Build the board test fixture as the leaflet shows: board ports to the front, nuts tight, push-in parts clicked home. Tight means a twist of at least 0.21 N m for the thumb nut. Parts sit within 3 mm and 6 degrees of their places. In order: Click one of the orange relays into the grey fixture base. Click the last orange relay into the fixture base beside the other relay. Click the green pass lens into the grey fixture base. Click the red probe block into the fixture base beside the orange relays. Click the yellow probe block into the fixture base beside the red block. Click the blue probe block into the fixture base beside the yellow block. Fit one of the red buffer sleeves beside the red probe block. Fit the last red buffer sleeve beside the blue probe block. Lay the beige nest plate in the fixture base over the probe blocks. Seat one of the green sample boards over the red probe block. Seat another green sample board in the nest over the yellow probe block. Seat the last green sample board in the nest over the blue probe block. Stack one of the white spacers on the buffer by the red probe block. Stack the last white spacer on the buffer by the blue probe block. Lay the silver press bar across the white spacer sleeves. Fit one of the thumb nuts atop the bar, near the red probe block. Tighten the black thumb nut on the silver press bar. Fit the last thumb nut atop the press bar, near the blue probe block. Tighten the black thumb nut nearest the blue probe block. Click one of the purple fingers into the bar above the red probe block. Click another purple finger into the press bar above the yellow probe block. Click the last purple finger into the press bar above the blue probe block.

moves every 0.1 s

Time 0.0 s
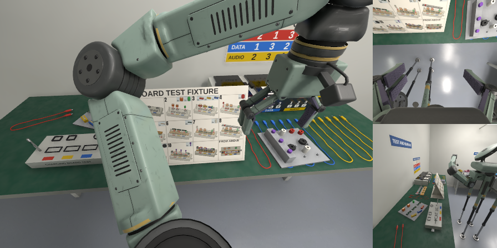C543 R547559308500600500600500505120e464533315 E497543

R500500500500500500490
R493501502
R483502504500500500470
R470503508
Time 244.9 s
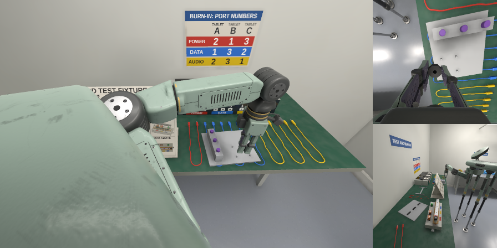C541 R551605337500600502500498600029e466552311 E552541

R486479462499463500500e482486481
R487481464499466499500e483494484
R489485470499471499500e486493485
R490487475499476500500e489488485
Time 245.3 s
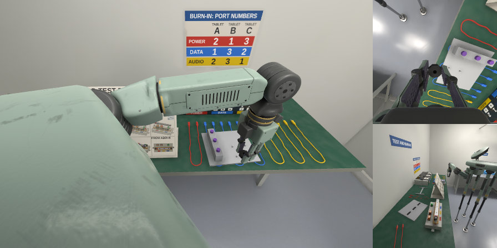C541 R546598323500600502456498590029e459547303 E552541

R493491482499483500500e494494491
R496494489499489500500e496500496
R498498495499494500500e499503500
hold
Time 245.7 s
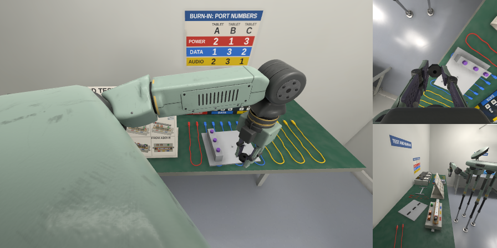C541 R544595319500600501443499582029e457546300 E552541

hold
hold
Re500505503
Re501512507
Re501513508
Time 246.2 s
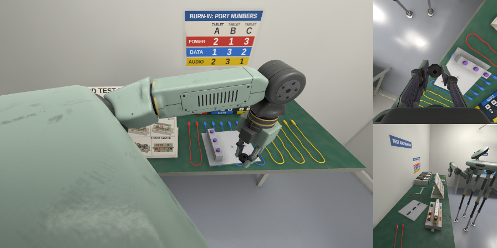C541 R544596319500600501443499582029e457548302 E552541

hold
R500499500
hold
hold
hold
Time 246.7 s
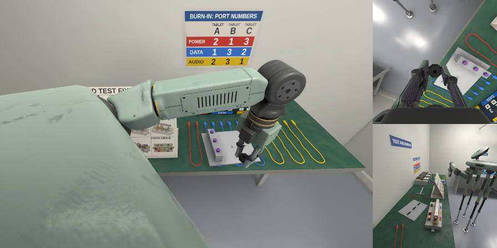C541 R544596319500600501443499582029e457550303 E552541

B499501503
B497504511
B495507521
B493510531
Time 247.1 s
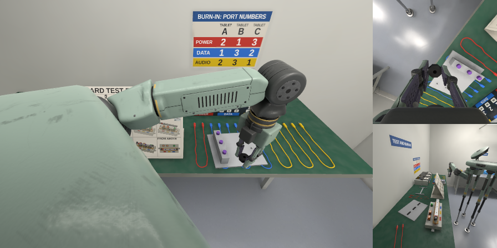C541 R544596319499600501443499582029e459550303 E552541

B490513540
B488516549
B486519557
B484521564
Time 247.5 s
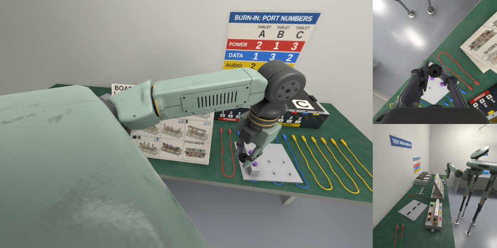C541 R544596319500600501443499582029e460550302 E552541

B482523570
B481524575
B480525578
B480525580
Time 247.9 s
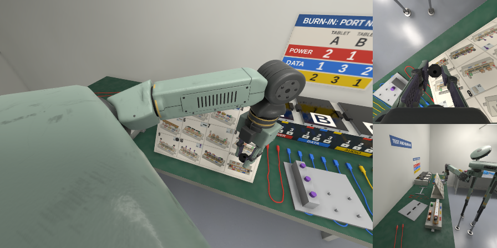C542 R544596319500600501443499582029e461550302 E552541

B480526580
B479526581
B480525579
B481524576
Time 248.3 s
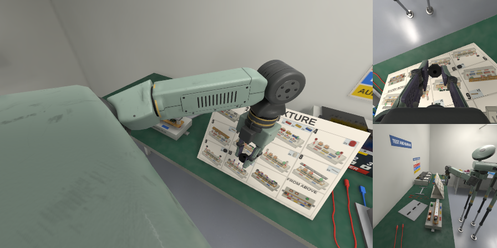C542 R544596319500600501443499582029e461550302 E552541

B482522570
B484521564
B486518557
B488516549
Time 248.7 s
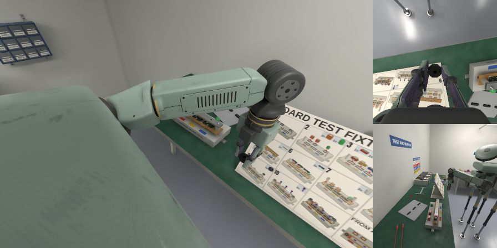C542 R544596319500600501443499582029e460550302 E552541

B490513540
B493510531
B495507521
B497504512
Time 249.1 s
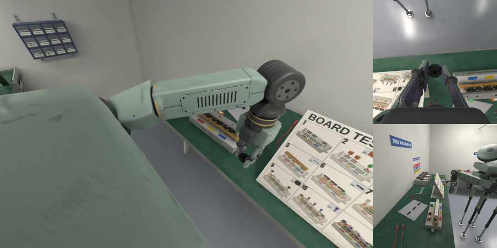C541 R544596319500600501443499582029e458550302 E552541

hold
hold
hold
hold
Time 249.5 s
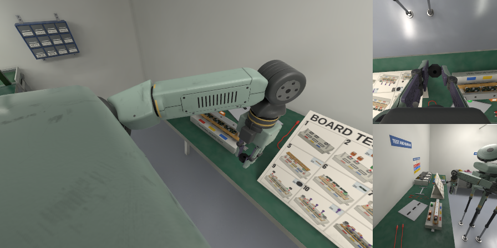C541 R544596319500600501443499582029e457550303 E552541

hold
R502499506500495500500
R505499514500488500500
R508499525500479500500
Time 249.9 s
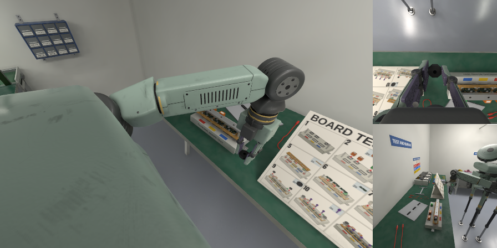C541 R546595323499600501434499575029e458549303 E552541

R510499533500472500500
R512498541500467499500
R513498545501464499500e521502516
R513499546501462500500e522506518
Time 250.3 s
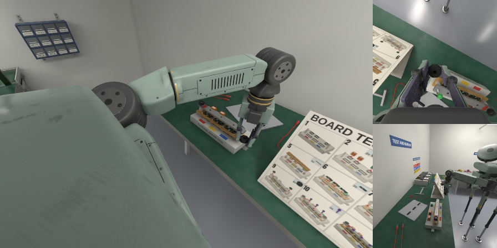C541 R551595340500600500406500535029e466546308 E552541

R514500544501463500500e524499515
R514498543501464500500
R512498540501466499500
R510501536501470499500
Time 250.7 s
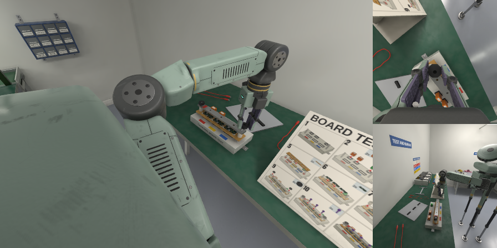C541 R556594358500600499401500485029e477545313 E552541

R509505529501476500500
R506511518501485500500
R502513508501493500500
R500510502
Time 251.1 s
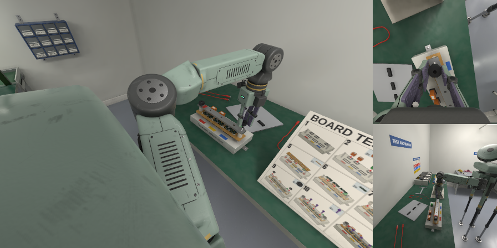C541 R558599364500600500406500466029e482546316 E552541

hold
hold
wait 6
R501500500
hold
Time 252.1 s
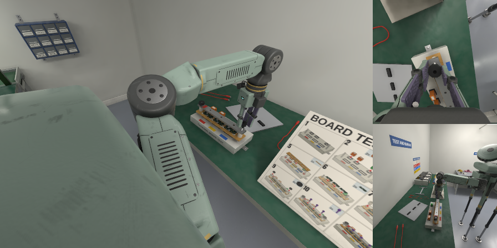C541 R558599364500600500406500467029e482546316 E552541

hold
hold
R501502498
R502505497499500499500
R502506497
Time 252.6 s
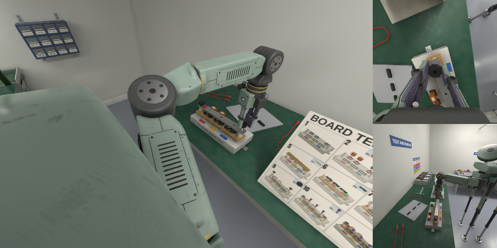C541 R559600363500600500406500466029e482546316 E552541

R501506499
R500506500
R500506500
R500507500
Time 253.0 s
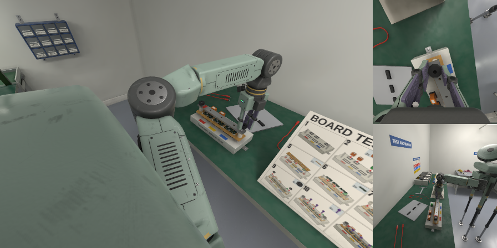C541 R559602363501600500406501466029e481547317 E552541

R501507500
hold
hold
R501501500500522500500
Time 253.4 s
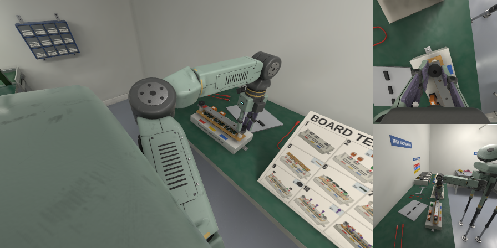C541 R559604363500600499406500466029e482548317 E552541

R501502500500544499500
R501502500500553499500
R501502500500554499500
R502501500500554499500
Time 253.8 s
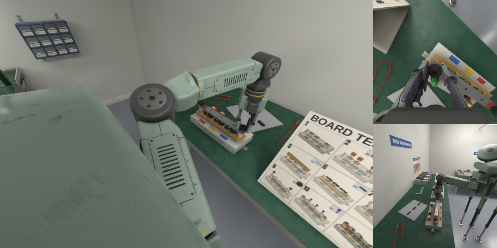C541 R558604363500600499406500534029e481553318 E552541

R502501500500554499500
R502501500500554498500
R503501500500556499500
R503501499500554499500
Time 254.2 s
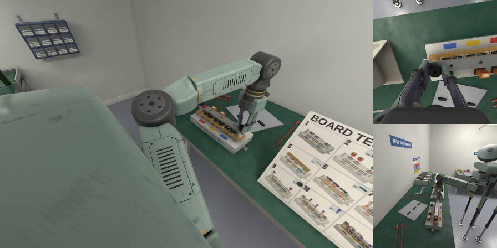C541 R558604364499600500457500590029e481557320 E552541

R503501499500555498500
R503502499499555499500
R503501498499556499500e500505501
R503501498499556499500e501499500
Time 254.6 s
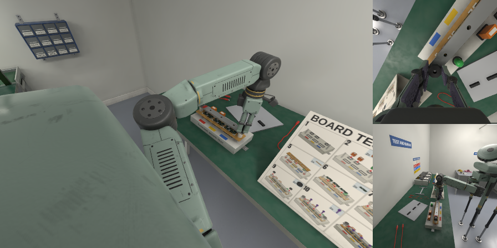C541 R558604364500600500534500594029e481560321 E552541

R503501498499555499500
R503501497499554499500
R503501497499555499500e500500500
R503501497499556499500e499495498
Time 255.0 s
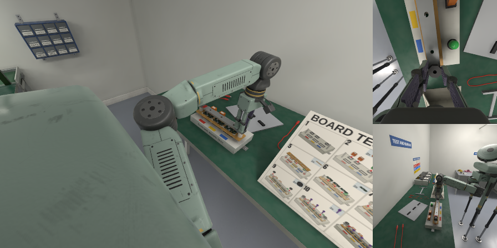C542 R558604364500600501591500542029e481560321 E552541

R502501497499554499500
R502501497499555499500
R501501496499555499500
R501501496499555500500
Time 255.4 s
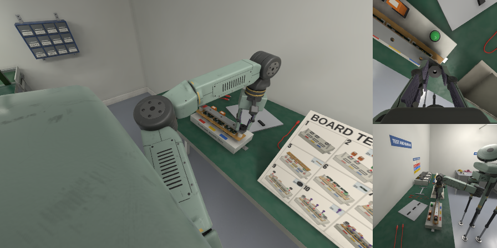C542 R559604364500600501594500465029e481561321 E552541

R501501497499551500500
R500501497499536500500
R500501497499519500510
R500501497499508500509
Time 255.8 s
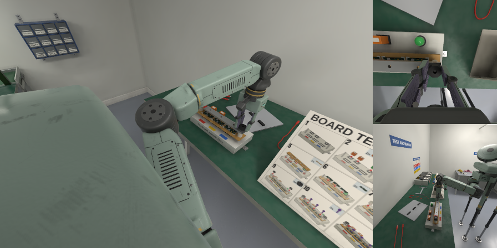C541 R559604364500600500564500423029e481564322 E552541

hold
hold
R499500500500496500500
R500500501500477500500
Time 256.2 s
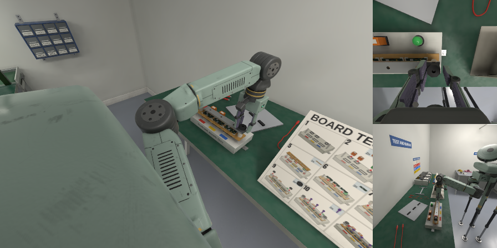C541 R559604363500600500563500423038e481564322 E552541

R500500500499456500500
R500500500499445500500
R500500500500442500500
R500500500500443500500
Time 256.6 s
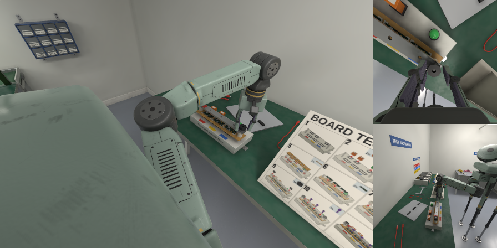C541 R559604363501600500599499485038e481561321 E552541

R500500500500444500500
R500500500499443500500
R500500500499443500500
R499499501500442500500
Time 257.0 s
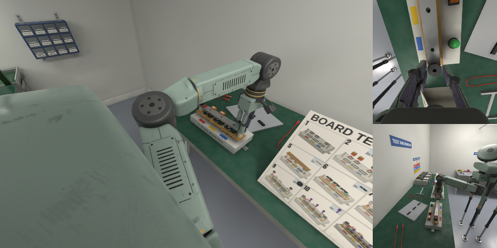C541 R559604363501600499578500563038e481557320 E552541

R499500500500444501500e500485495
R500500500500443501500
R501500500500442500500
R500500500500444500500
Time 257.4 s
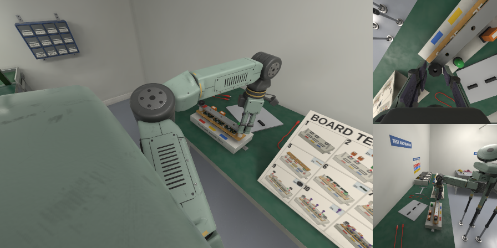C541 R559604364500600500507500600038e481551318 E552541

R499500500499442500500e500494498
R500500500499442500500e499500500
R500500500500443500500
R500500500500444500500e499502500
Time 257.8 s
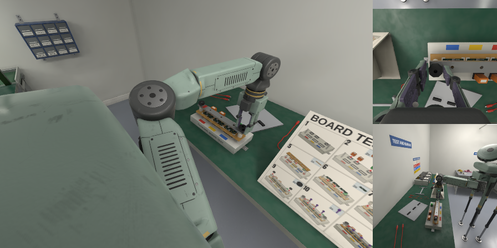C541 R559604364500600499430501572038e481549317 E552541

R500499500500443500500e500502501
R500500500500443500500e501499500
R500500500500444501500e501501501
R500500500499444501500
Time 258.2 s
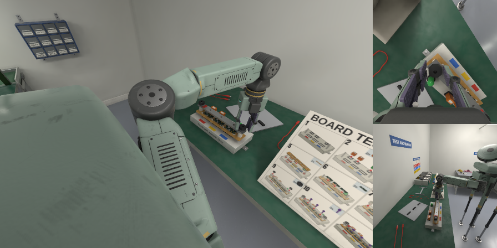C541 R559604364500600500400500496038e481550317 E552541

R501500500499443500500e500501500
R500500500500443500500e499503501
R500500500500443500500
R500500500500443500500e499501500
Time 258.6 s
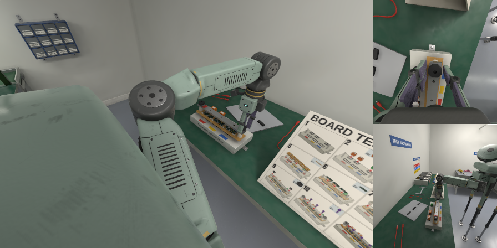C541 R559604364501600499436500423038e481549317 E552541

R500500500500446501500e500503501
R500500500499462500500
R500500500500481500500
R500500500500493500500
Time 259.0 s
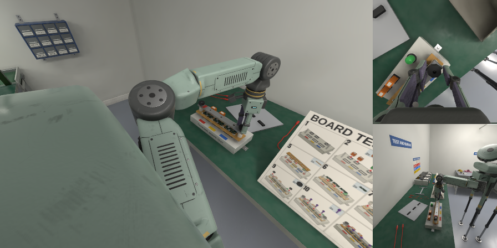C541 R559604364501600500487500401038e481549317 E552541

R500500500
hold
hold
R500500500500500500462
hold
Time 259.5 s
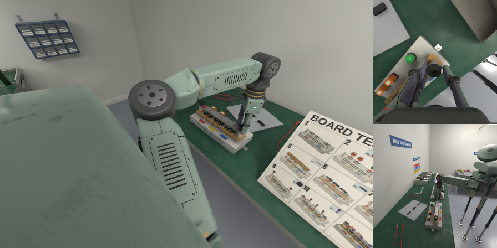C541 R559604364501600500488500401037e481549317 E552541

hold
hold
hold
hold
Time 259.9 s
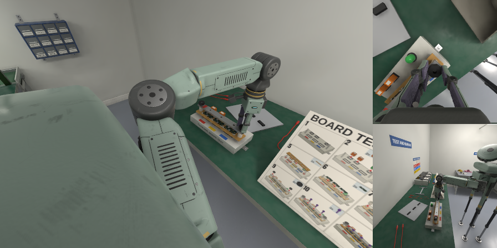C541 R559604364501600500488500401029e481549317 E552541

hold
hold
R500500499500512500500
R500500499500535500500
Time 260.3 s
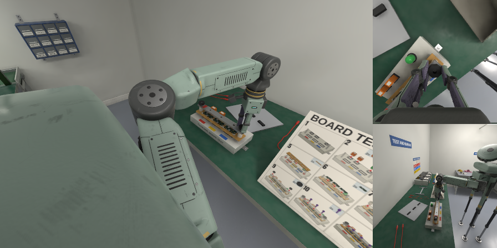C541 R559604364501600500482500402029e481550317 E552541

R500500499500551500500
R500500499500557500500
R500500500500558500500
R500500500500556499500
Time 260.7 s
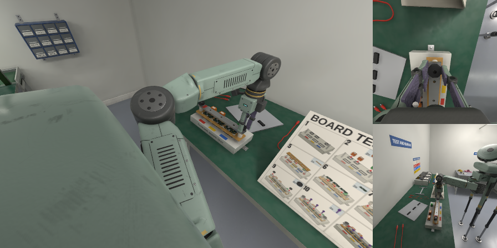C541 R559604364500600499418500443029e481554319 E552541

R500500500500557499500
R501500500501557499500
R501500500500556499500
R501500500500558499500
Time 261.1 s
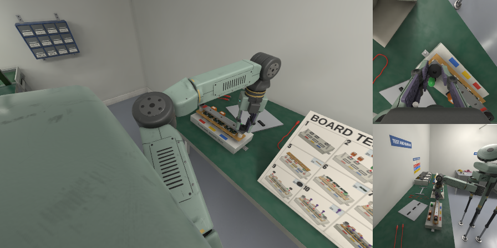C541 R558604364500600499402500522029e481559320 E552541

R502500500500558499500
R502500500500557499500e499499499
R502500500500557498500
R502500500500558498500
